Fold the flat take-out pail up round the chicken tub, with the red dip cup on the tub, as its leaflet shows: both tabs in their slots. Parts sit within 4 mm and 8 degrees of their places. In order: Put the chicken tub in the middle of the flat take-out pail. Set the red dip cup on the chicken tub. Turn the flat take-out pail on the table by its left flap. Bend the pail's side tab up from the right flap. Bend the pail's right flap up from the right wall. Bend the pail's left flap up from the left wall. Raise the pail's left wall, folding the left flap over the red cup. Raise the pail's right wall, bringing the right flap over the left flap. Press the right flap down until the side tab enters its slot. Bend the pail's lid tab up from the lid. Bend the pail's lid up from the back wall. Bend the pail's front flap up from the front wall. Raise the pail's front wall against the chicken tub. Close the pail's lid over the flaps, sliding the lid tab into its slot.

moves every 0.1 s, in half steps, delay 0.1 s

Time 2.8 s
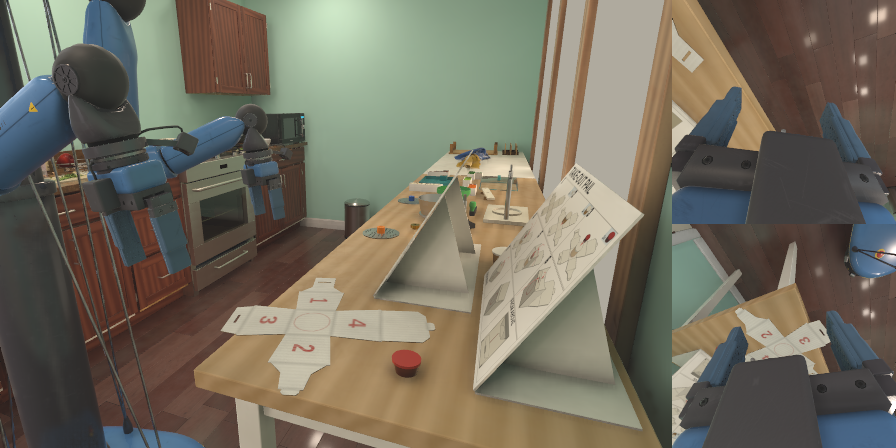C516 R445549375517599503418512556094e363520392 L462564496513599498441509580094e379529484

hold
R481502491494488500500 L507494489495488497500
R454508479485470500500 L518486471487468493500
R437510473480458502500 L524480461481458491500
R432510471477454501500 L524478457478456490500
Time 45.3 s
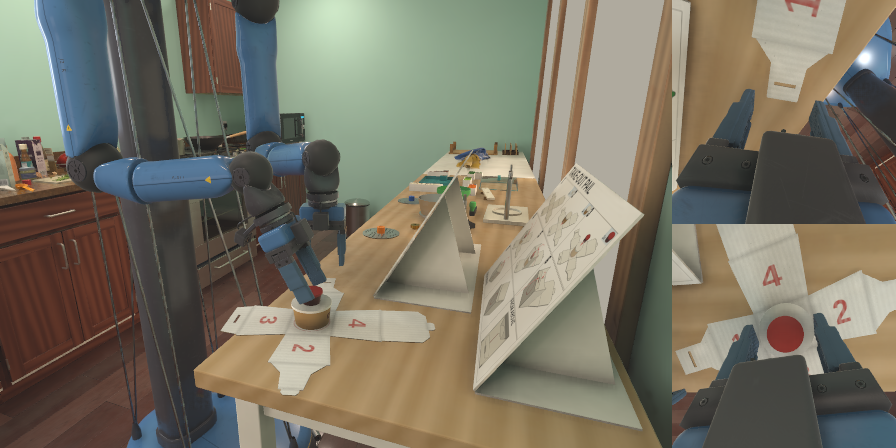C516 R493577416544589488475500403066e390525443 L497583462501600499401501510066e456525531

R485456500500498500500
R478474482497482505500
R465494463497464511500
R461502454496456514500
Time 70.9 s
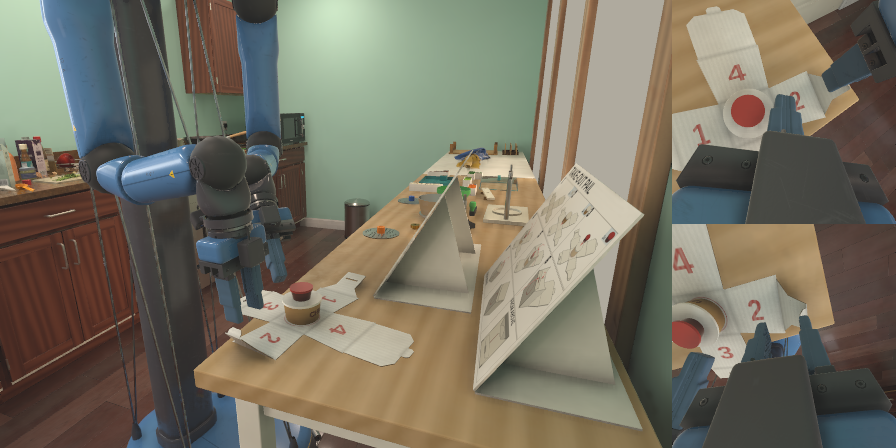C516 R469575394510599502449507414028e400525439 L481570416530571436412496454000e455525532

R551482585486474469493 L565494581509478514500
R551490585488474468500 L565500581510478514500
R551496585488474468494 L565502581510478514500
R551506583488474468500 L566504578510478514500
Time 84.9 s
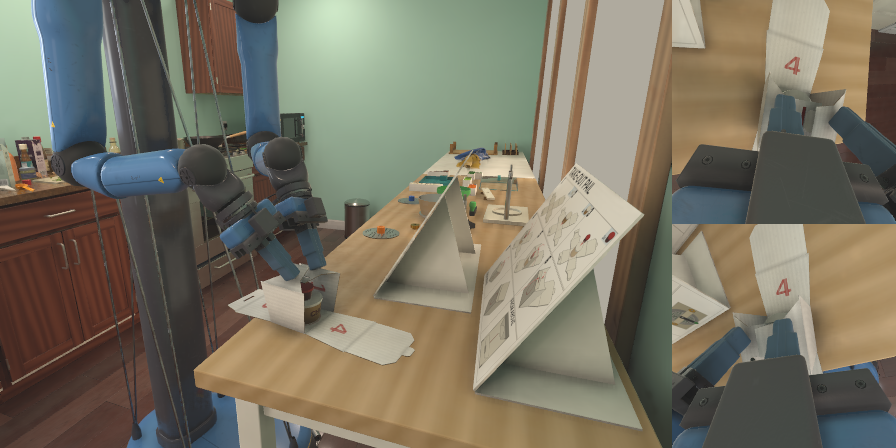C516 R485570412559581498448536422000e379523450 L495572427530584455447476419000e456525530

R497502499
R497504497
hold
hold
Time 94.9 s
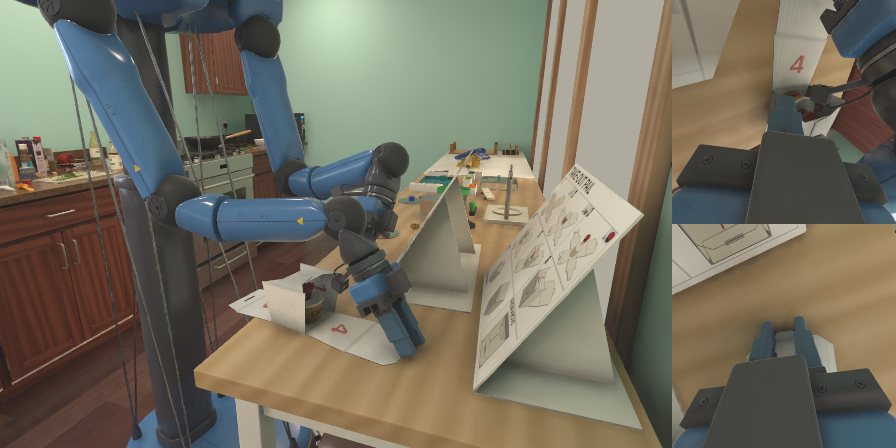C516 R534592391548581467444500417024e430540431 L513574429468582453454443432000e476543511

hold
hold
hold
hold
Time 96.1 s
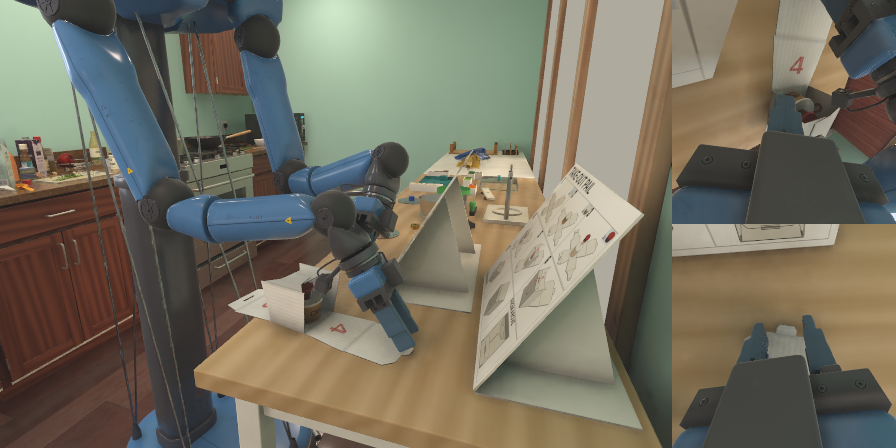C516 R533589392550585480477490403039e427541431 L513574429468582453454443432000e476543511

R499502504496446528500
R497502503496446528500
R496502501498448526500
R496502501498448526497
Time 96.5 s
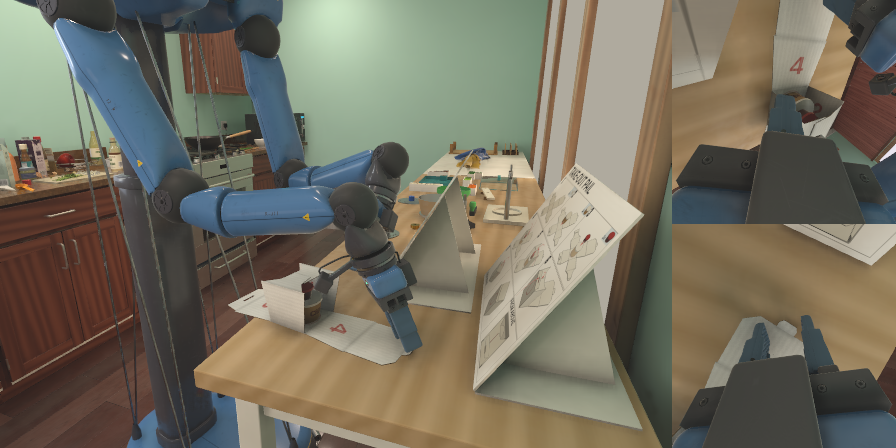C516 R532590393535594496521488403039e436536426 L513574429468582453454443432000e476543511

R496500501496448528500
R496500499496448528500 L492516488
R496500499496448528500 L477548465
R496500499496448528500 L466568450
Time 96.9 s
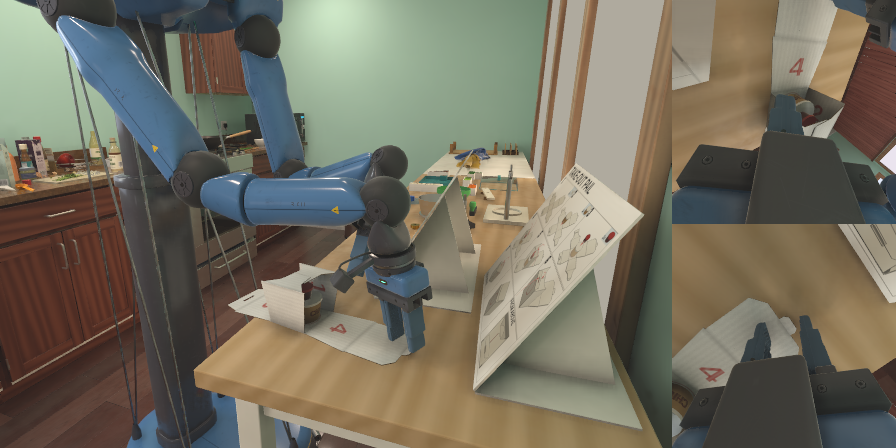C516 R531590393515599504560494420036e447528421 L512577426468582453454443432000e476543511

R495500497496446526500 L463574447
R496500499498458520497 L471556459
R497498499499482511500 L486524481
hold
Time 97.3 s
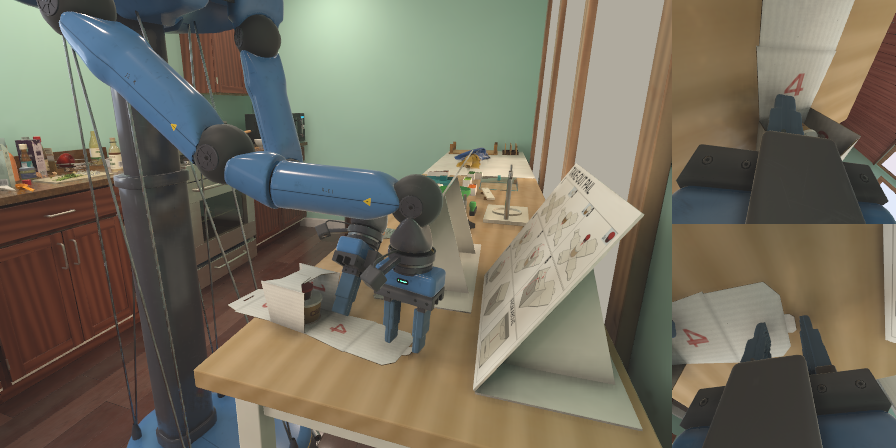C516 R531591393496600503583505445036e459517418 L505591416468582453454443432000e474542507

hold
hold
hold
hold
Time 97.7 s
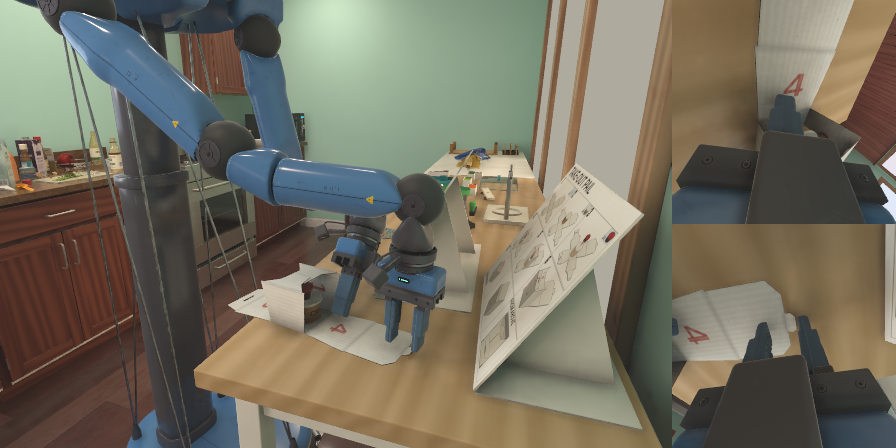C516 R530590393495600503583506445033e460516418 L505590417468582453454443432000e474542507

hold
R501508502 L502506499
R501516502499500498500 L502512499
R500516500 L500512500
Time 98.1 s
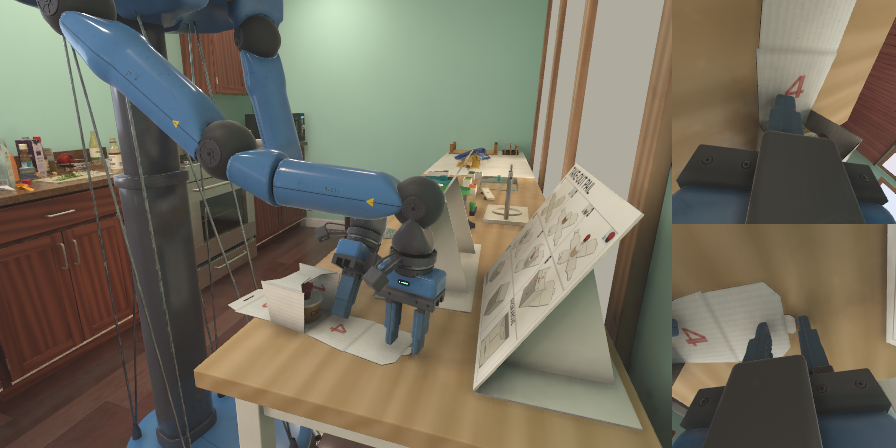C516 R531592393495600503583505444033e460516418 L505592416468582453454443432000e474542507

R498512501 L500510500
R497504503
R495500504 L500508500
R496496501
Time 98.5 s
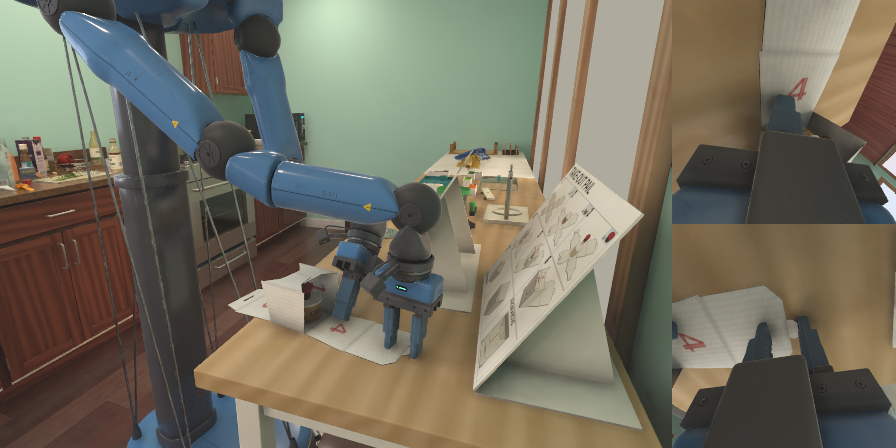C516 R530594393496600503583505445033e460516418 L505592416468582452454443432000e474542507

R496496501
R496496501
R494496502
R493496504
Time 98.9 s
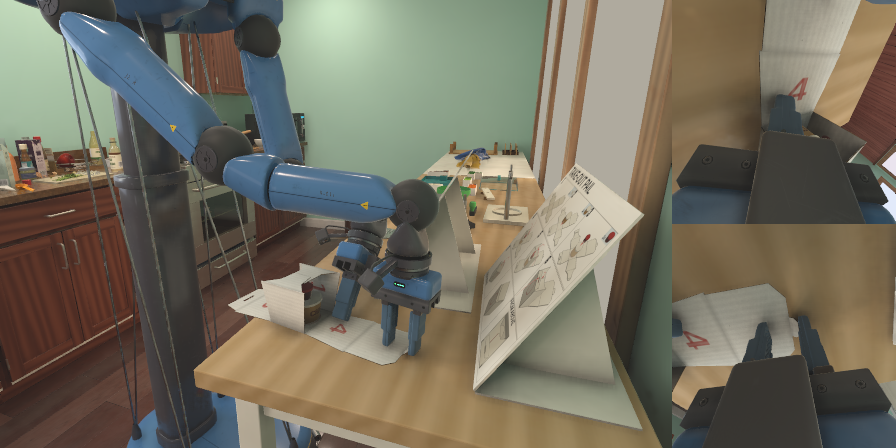C516 R529592394496600503583504445034e458518419 L505592416468582452454442432000e475542507

R493498504
R493500504
R492500507
R490504507
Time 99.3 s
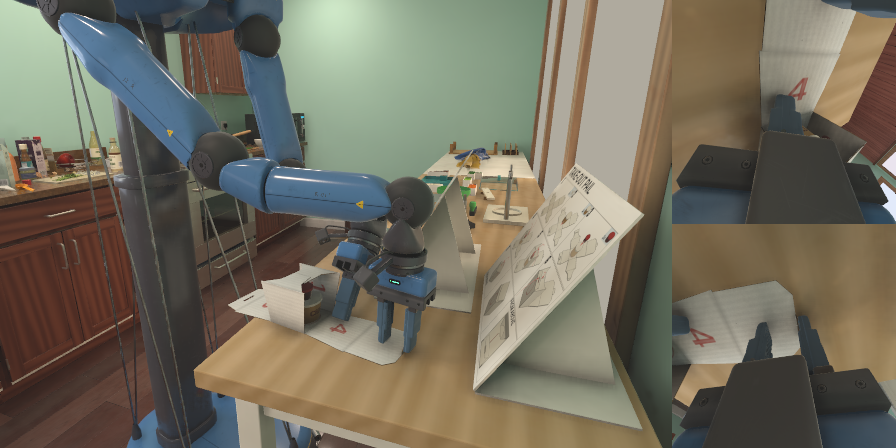C516 R528592395496600503583505444033e456520420 L505592416468582452454442432000e475542507

R491506505
R493508504
R495508504
hold
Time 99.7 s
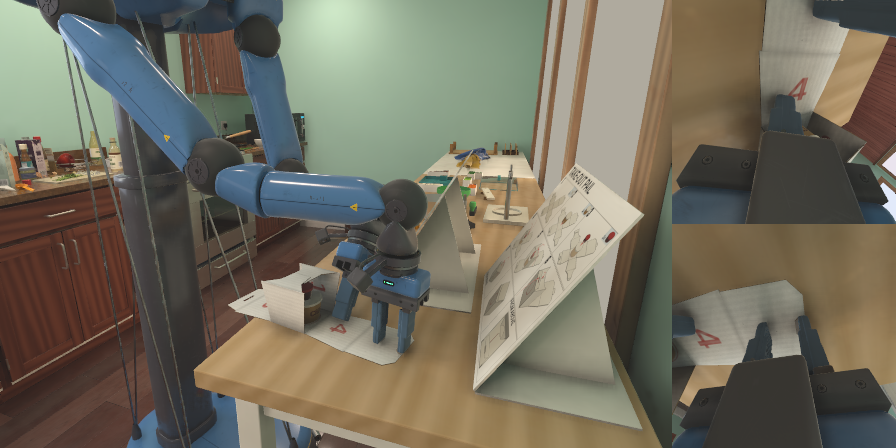C516 R526593396496600503583505445033e454523421 L505592416468582452454442432000e475542507

R500504500
hold
R500502500
R503498497
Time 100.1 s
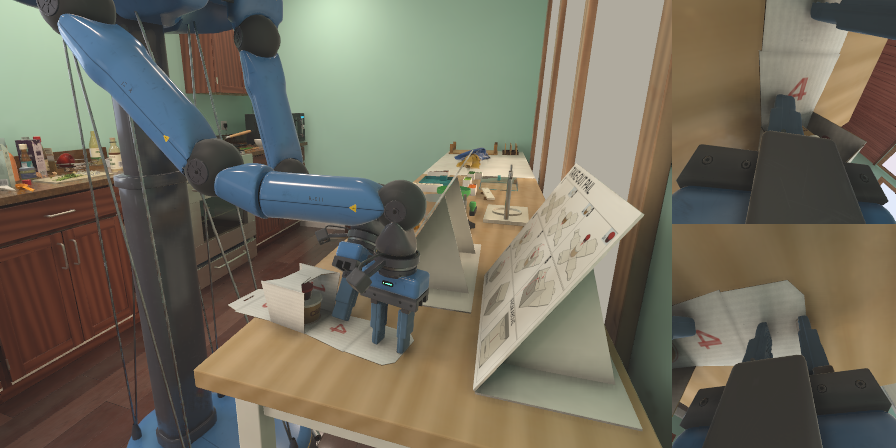C516 R525593396496600503583504444033e453523421 L505592416468582452454442432000e475542507

R508494493
R514494491
R514500491
R508506493
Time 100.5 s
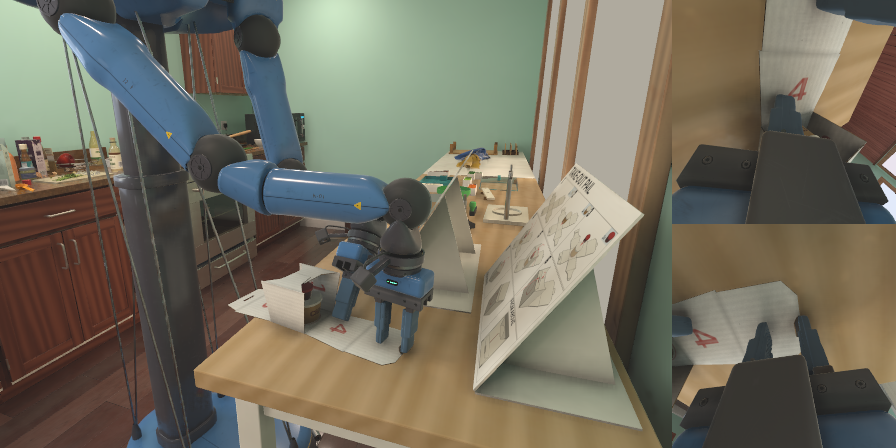C516 R527592395496600503583505445033e455521420 L505592416468582452454442432000e475542507

R501510497
R496508501
R497502503
R497496503
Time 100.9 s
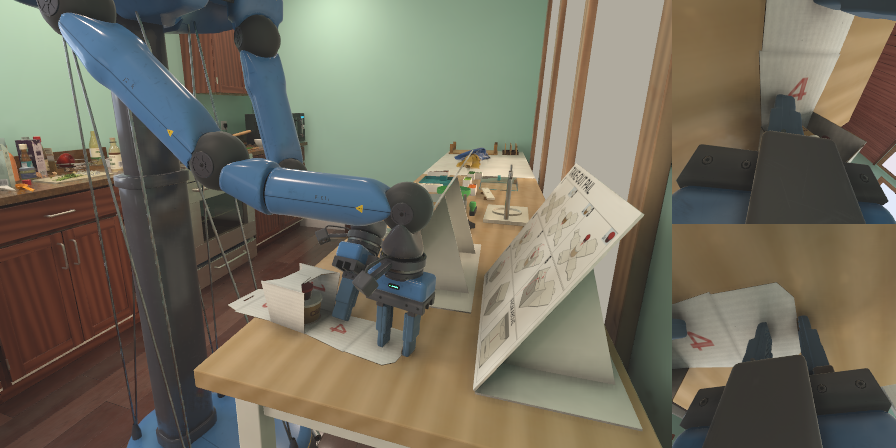C516 R528594395496600503583505444034e456520420 L505592416468582452454442432000e475542507

R496488501
R495480504
R493474504
R490468507
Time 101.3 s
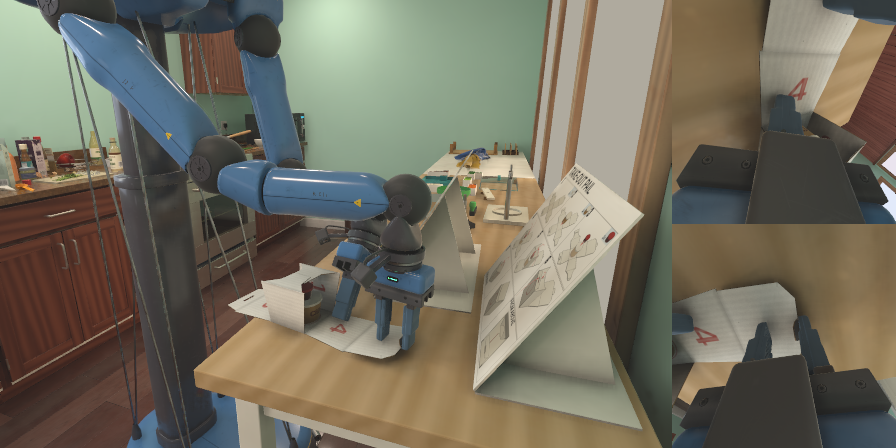C516 R527590395497600502583504444034e455522420 L505592416468582452454442432000e475542507

R486462509
R479460513
R479464515
R498494501
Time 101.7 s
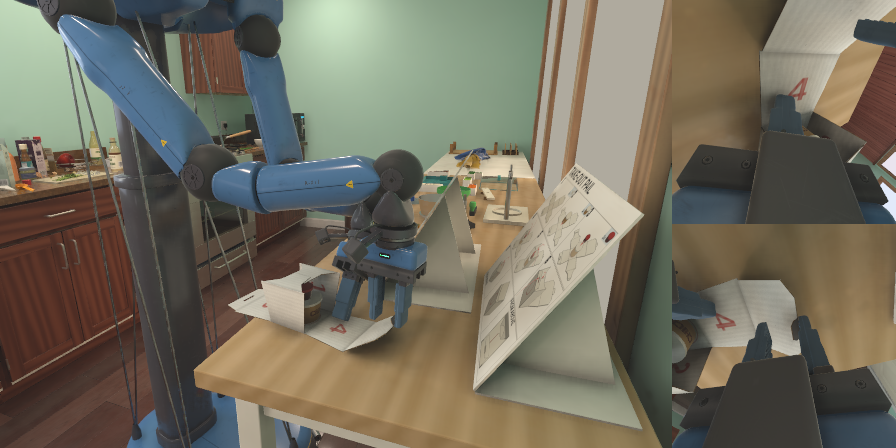C516 R524581397497600502583504444034e451525422 L505592416468582452454442432000e475542507

R522528485
R526546482
R519550488
R508532493
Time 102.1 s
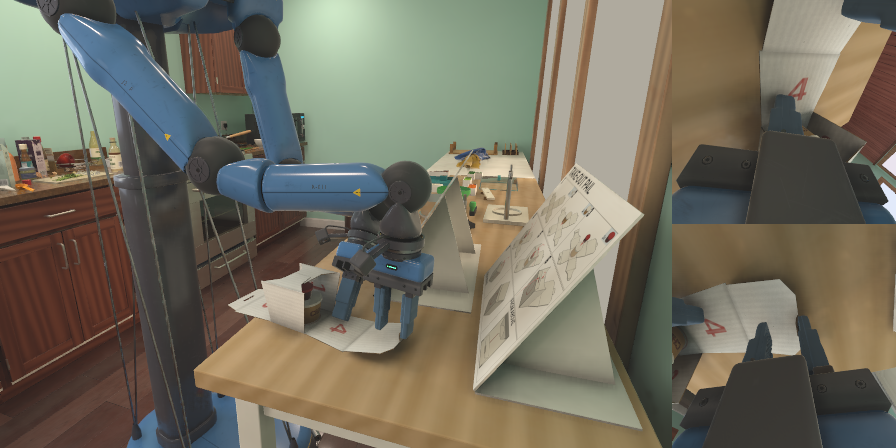C516 R527588395496600503583505445033e454522421 L505592416468582452454442432000e475542507

R503510497
hold
hold
hold
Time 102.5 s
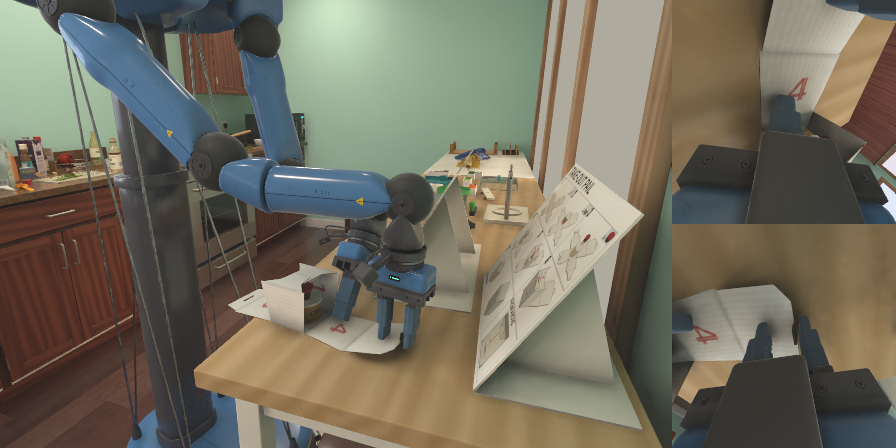C516 R528590395496600503583505445033e456521420 L505592416468582452454442432000e475542507

hold
R501502497
hold
hold
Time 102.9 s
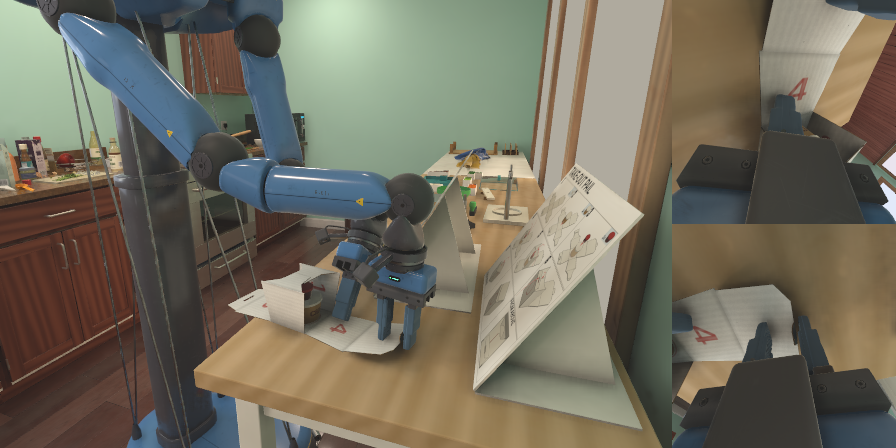C516 R528591395496600503583505445033e456521420 L505592416468582452454442432000e475542507

R502500499
hold
hold
R497502503
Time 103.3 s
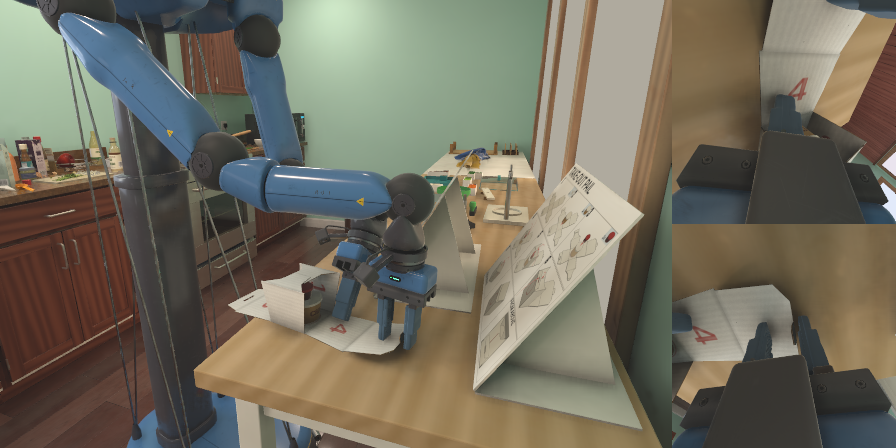C516 R528590395496600503583505445033e456520420 L505592416468582452454442432000e475542507

R491500505501502502500
R493494504
R495484504
R491476505
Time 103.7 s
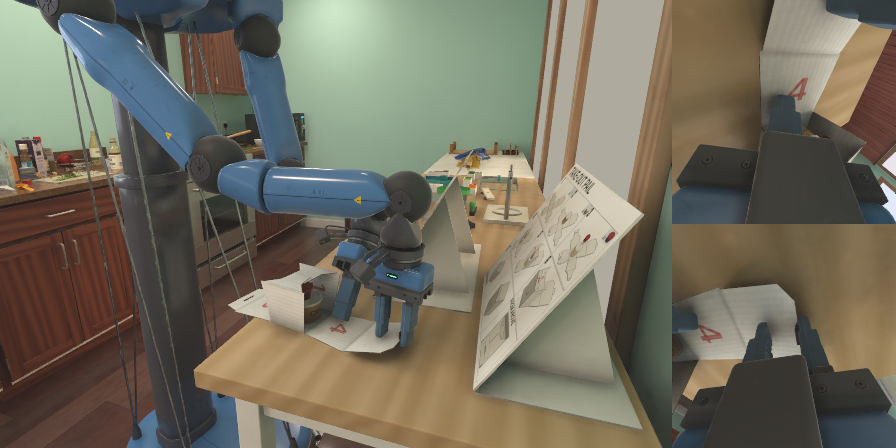C516 R527589395496600503582505444033e455522420 L505592416468582452454442432000e475542507

R486470509
R481466512
R476464518500500500500
R467466523499500498500
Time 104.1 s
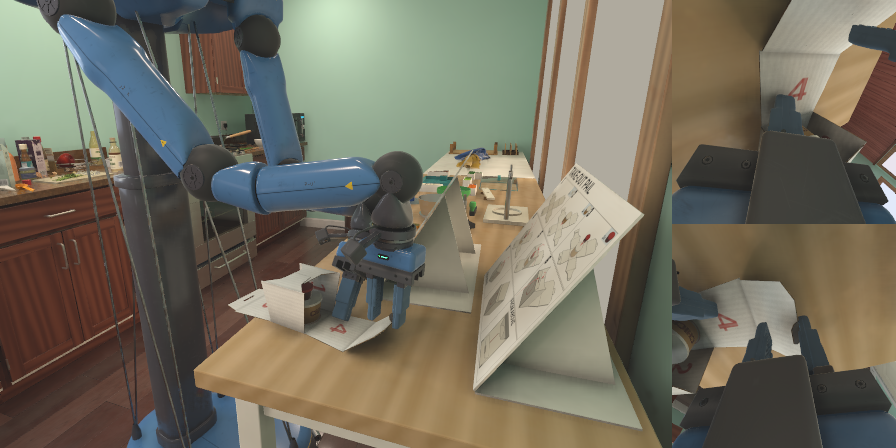C516 R523582398496600503583505444033e451526422 L505592416468582452454442432000e475542507

R458470528499500496500
R453482531496500493500
R452494534493500490500
R454504533492500488500
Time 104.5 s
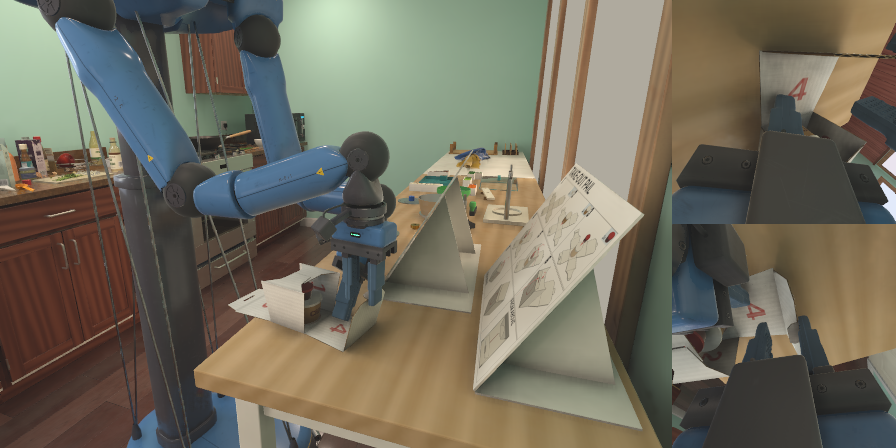C516 R513576404501600500583499444033e441534427 L505592416468582452454442432000e475542507

R458510528493500490500
R476508516496500495500
R498502501500500500500
R533498477507500508500
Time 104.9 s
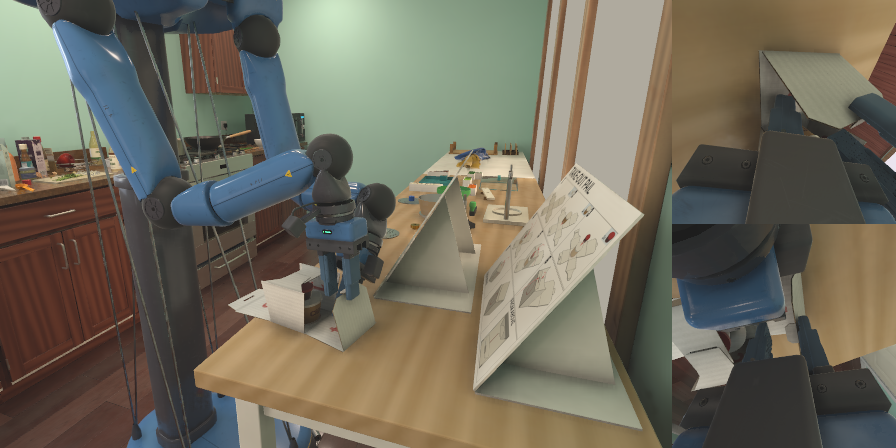C516 R506577409508600495582491444033e428541433 L505592416468582452454442432000e475542507

R562498458511500515500
R575512450509500516500
R567528454508500512500
R538520474
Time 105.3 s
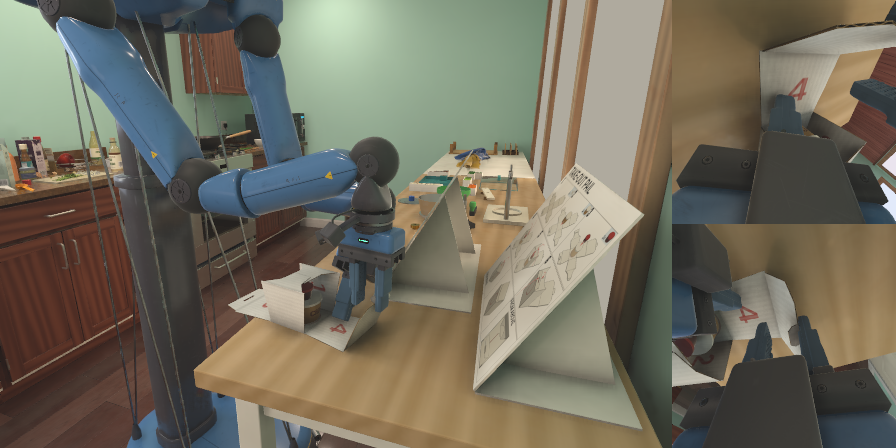C516 R519579401497600502583504444033e444532426 L505592416468582452454442432000e474542507

R512506490
hold
R500500500500500500500
hold
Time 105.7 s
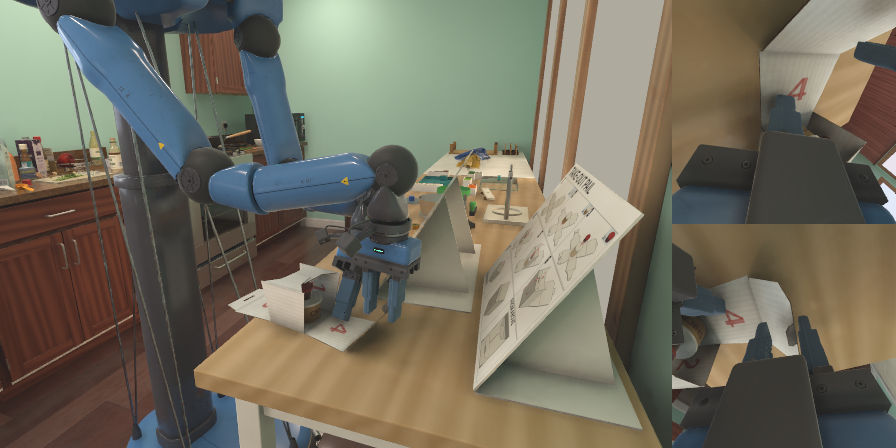C516 R522581398496600503583505444033e449527423 L505592416468582452454442432000e475542507

hold
R502472499
R498444501499502496500
R490434507497508482500
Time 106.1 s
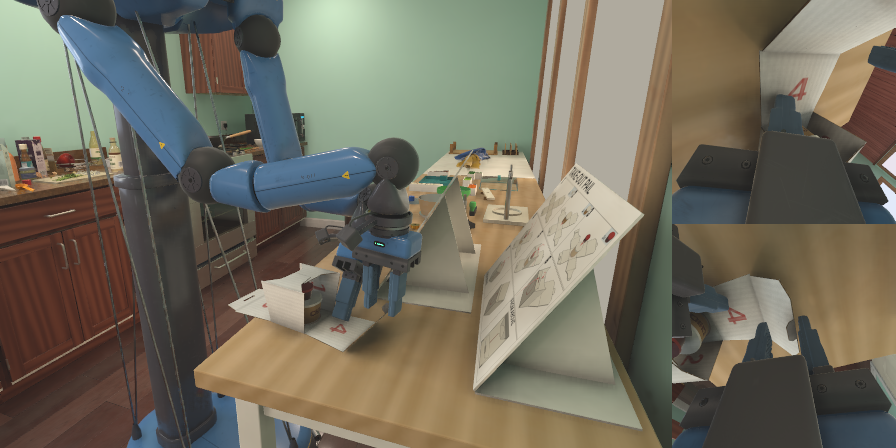C516 R522576398496600503582505444033e450527423 L505592416468582452454442432000e474542507

R480436517495516470494
R461450531500526466500
R441472545510538470490
R426492552516544476500 L498480501
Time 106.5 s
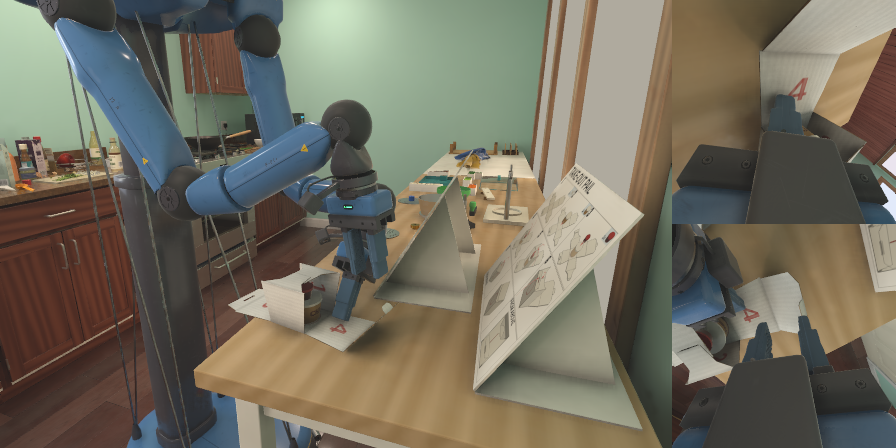C516 R516564404518598500571487431033e438535427 L505592416468582452454442432000e475542507

R421508556517546482490 L498442501
R420516558521546485500 L498410501498498501500
R420516558523544487496 L495396504
R419516556524544489500 L495392504
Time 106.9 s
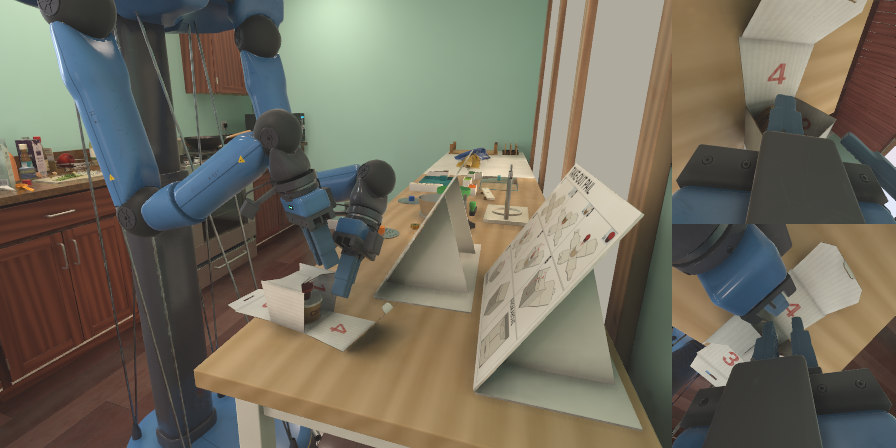C516 R498565416533594505541490409015e414545435 L505578417468582452455442432000e474542507

R419518556524544489496 L495392504498500501500
R421518556524544489500 L493394504
R423518555524544489497 L493394504499498503500
R422518553522544491500 L481398514493496504500
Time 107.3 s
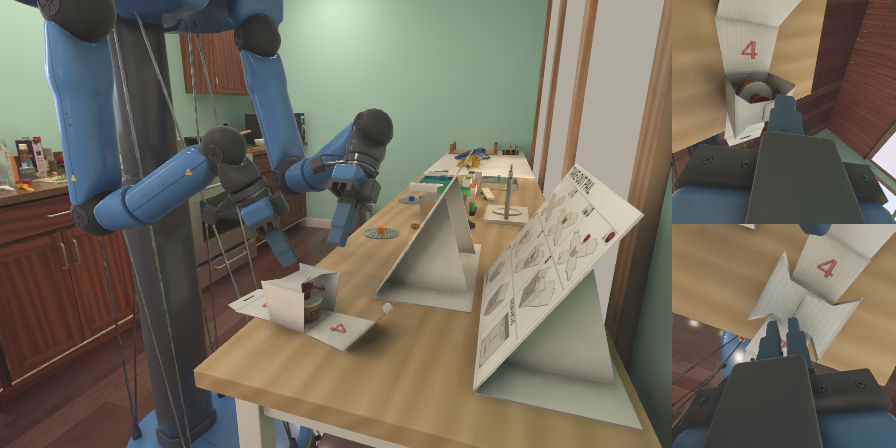C516 R480569429544589508507505400006e387547444 L503554418469581450456441432000e477541504

R420520554522542491500 L466408527489492505500
R420524554523542493500 L447444544484486509500
R422532551523542499493 L427484556477482513500
R430550545518538511500 L423512562475482514500
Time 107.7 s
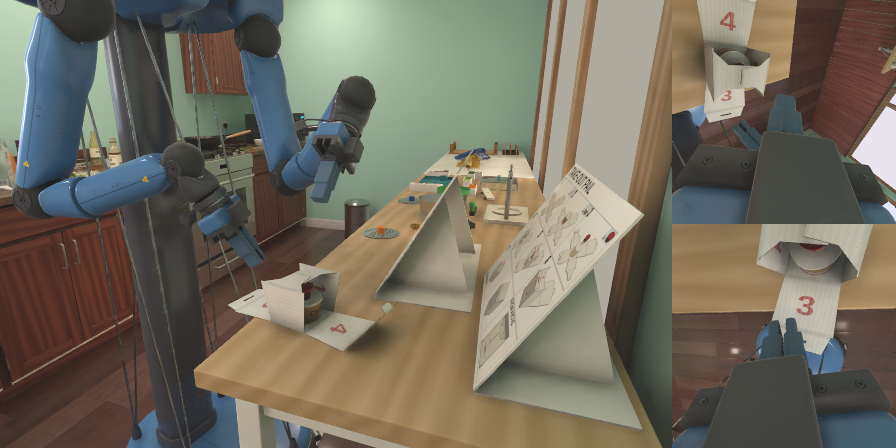C516 R463574440551586507475522406000e358539449 L494538425470574440465432435000e474542508

R440572537511532524500 L430530557476482511500
R463586522501524518500 L447558544480486510500
R487592506488514502500 L467586529488492508500
R497566499487506493500 L484600515493496504500
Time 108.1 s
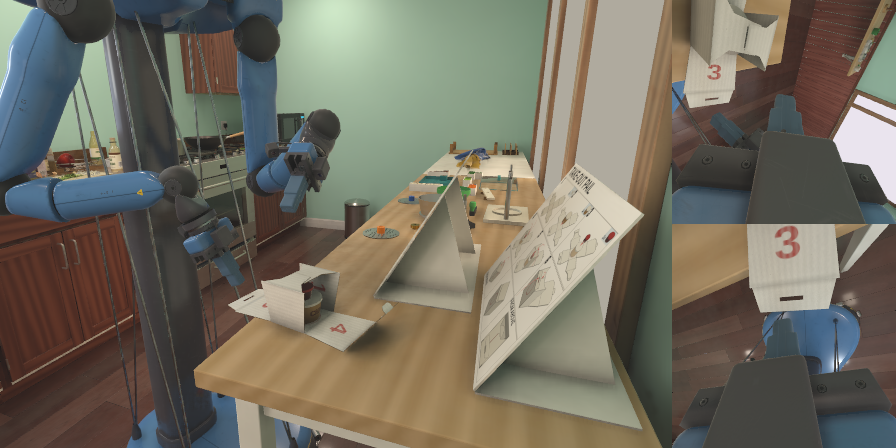C516 R452590447543590500453522415000e348534436 L480548436472560425478420444000e454547534

R499526498 L492604507
L493606504498498501500
L494606506
L495608506500498500500
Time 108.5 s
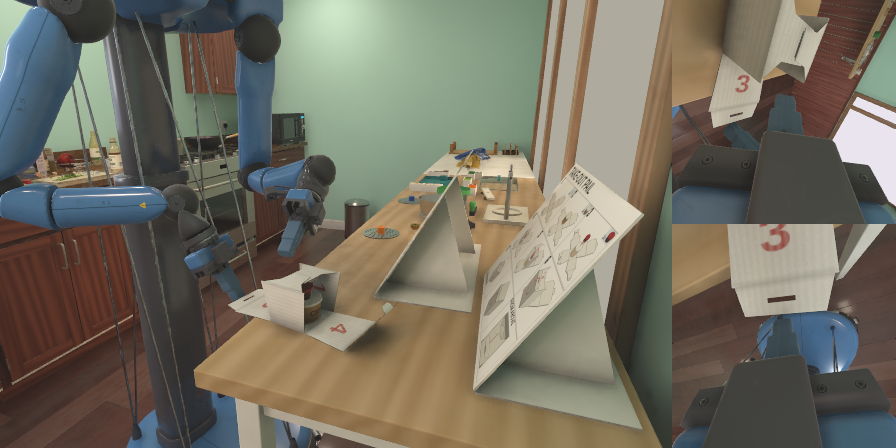C516 R452597447545589496452520415000e348533430 L478571438472558423480418446000e445546544

L497606503498498501500
L499572503
L501528502
hold
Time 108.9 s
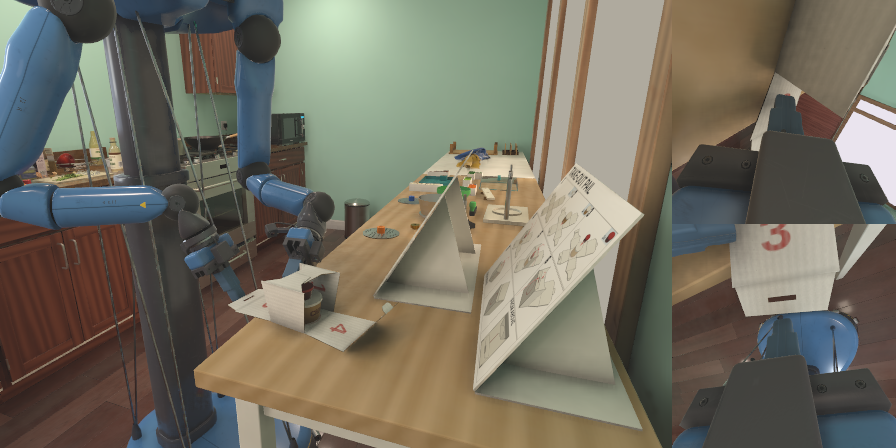C516 R452596447545589496452520415000e348533431 L478590439473557422481418447000e444545546

R500500500498500501500
hold
hold
hold
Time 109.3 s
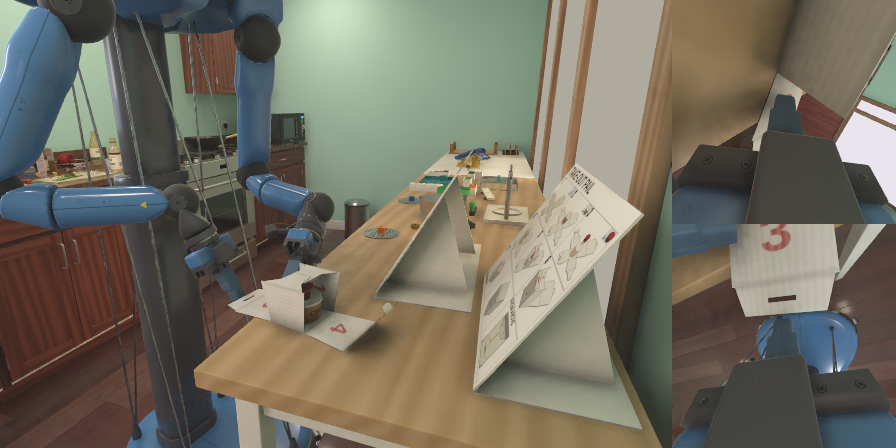C516 R452596447545589495452520414000e349534430 L478590439473557422481418446000e444545546

hold
hold
R498498501
L500498500
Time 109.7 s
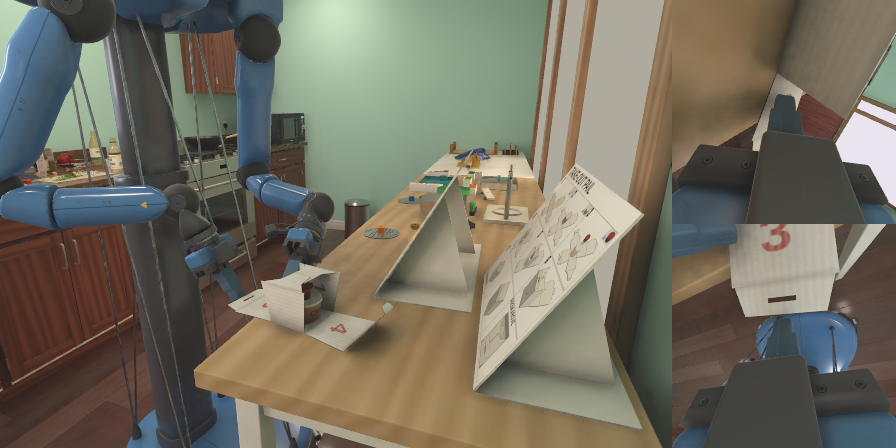C516 R452596447545589495452520414000e349534430 L478590439473557422481418446000e444545546

hold
hold
R504508492 L499506498501498502500
R509514487500498500500 L497512499
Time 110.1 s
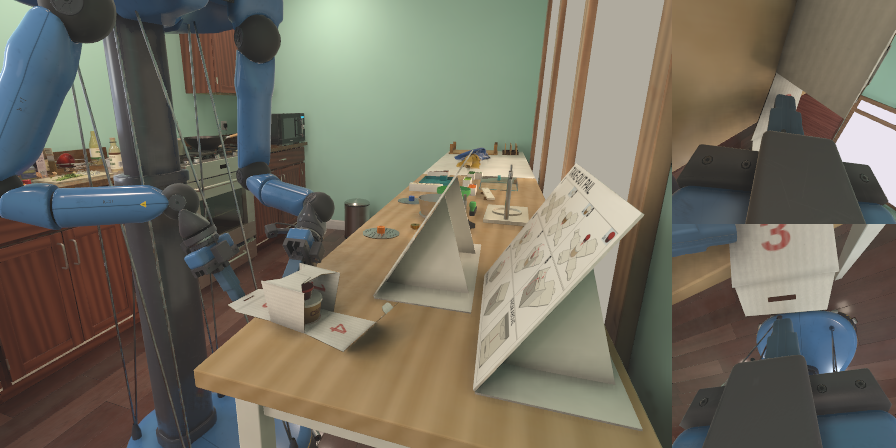C516 R452597447545589495452519414000e348533430 L478590439473557422481418446000e444545546

R511508488 L497514499
R508500493 L500512500
R505490496501500502500 L500508500502500499500
R504480499501500504500 L500508500
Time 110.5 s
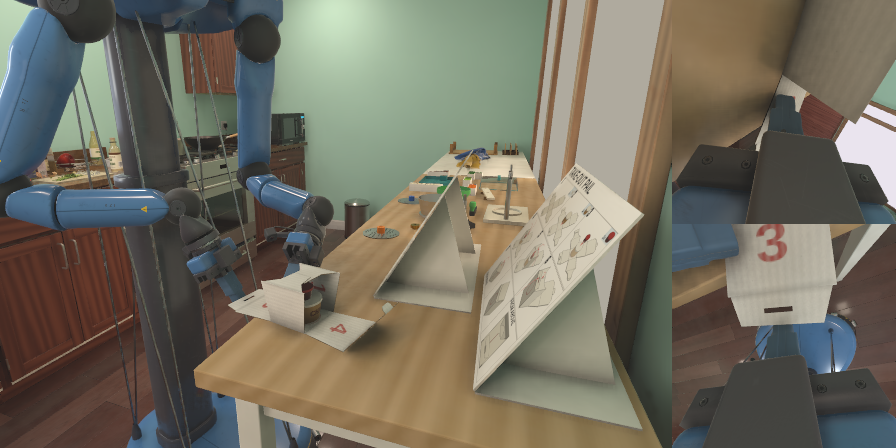C516 R453598444545589496453519414000e349534435 L477592438473557422482418446000e444545546

R509476495498502507500
R512476492494504508500
R517476488491506511500
R523478487490508514500
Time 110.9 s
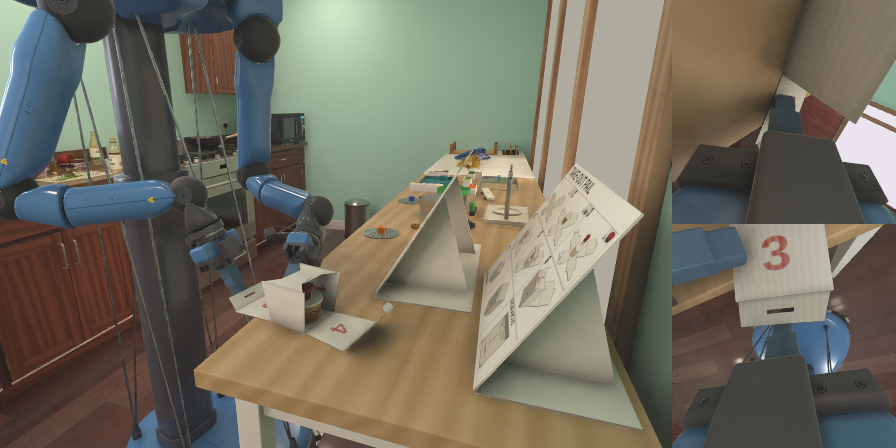C516 R455593443539592493450514415000e352536435 L477592438474557422482418446000e444546546

R523482487488508514500
R521488487490506514500
R519494488496504514500
R519498488503502516500
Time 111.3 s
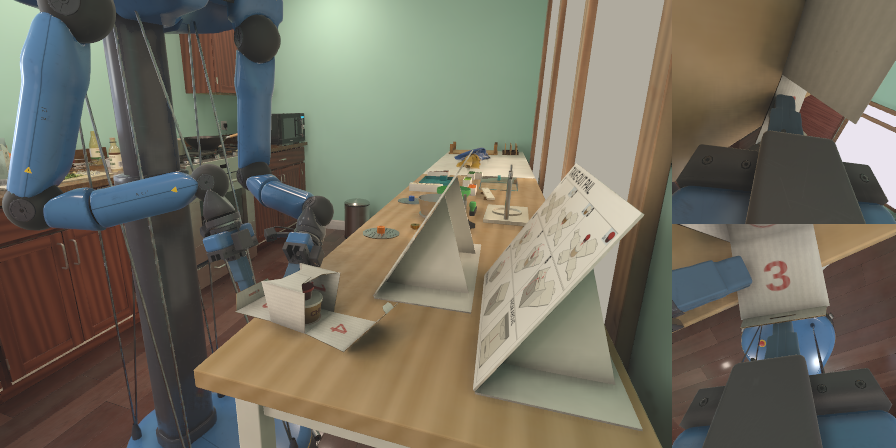C516 R459590441529594484445502416000e363541436 L477592438474557422482418446000e444546546

R519502488507500517500
R517508488509500514500
R514512491509500514500
R510514493508500512500
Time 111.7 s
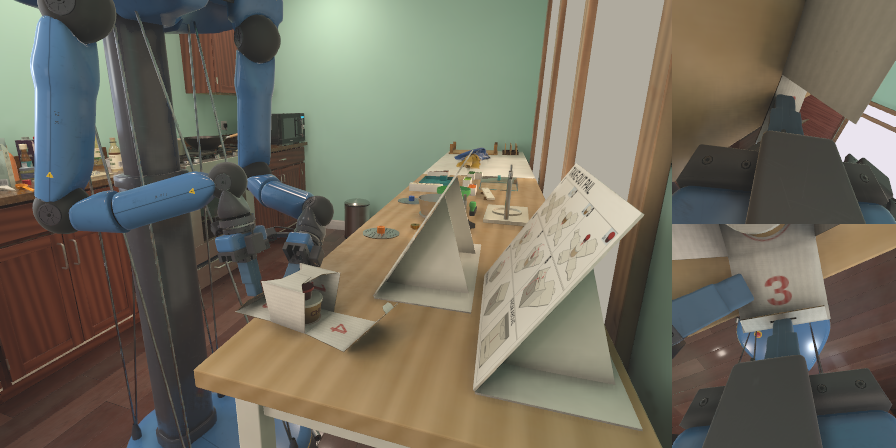C516 R463591438517598489445500417000e373544441 L477592438474557422482418446000e444546546

R507512496507500508500
R503508497504500507500
hold
hold
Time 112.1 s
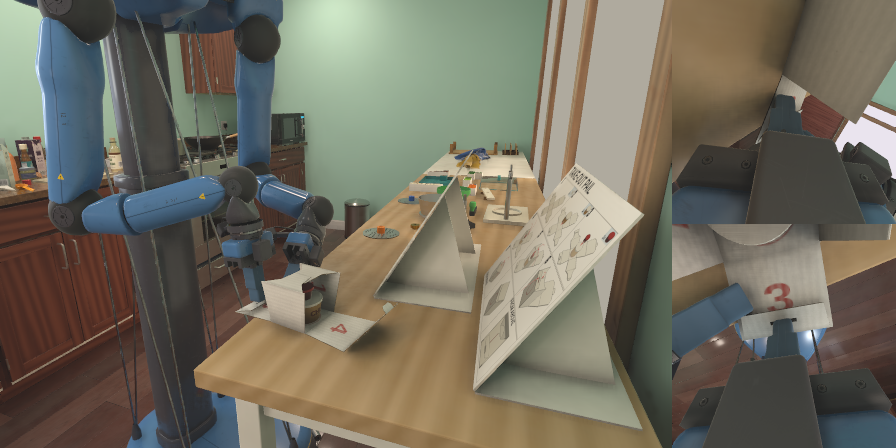C516 R464593438510599493445500417000e378546442 L477592438473557422482418446000e444546546

R498494501496500493500
R493486504491500486500 L502506506
R488484508488500483500 L516494526
R483486512488500481500 L531478547
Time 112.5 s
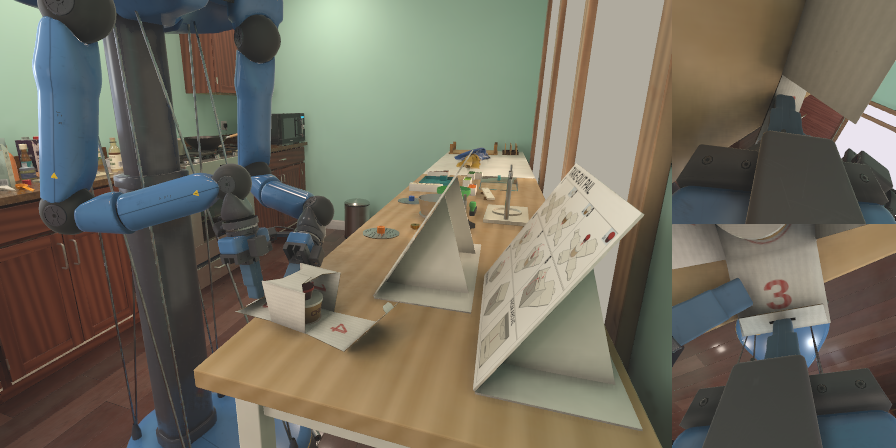C516 R463591438517598489445500417000e375545441 L478592439473557422482418446000e444546546

R478494515493498477500 L533450540502502499500
R478502515498496473500 L525426521505504496500
R486516510495498476500 L522414495508508493500
R496528501491500484500 L523416474512512492500
